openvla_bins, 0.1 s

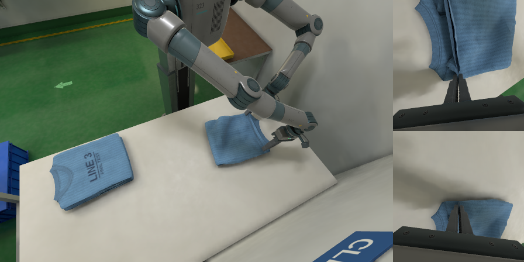R 377 95 973, -40 53 75, -88 1 -48, 4. L 312 -110 1084, -40 52 75, -88 2 -48, 4. Base. Camera 921, 5 -49 -87

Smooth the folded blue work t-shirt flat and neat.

127 127 126 128 128 128 0 127 127 126 128 128 128 0 128 128 128
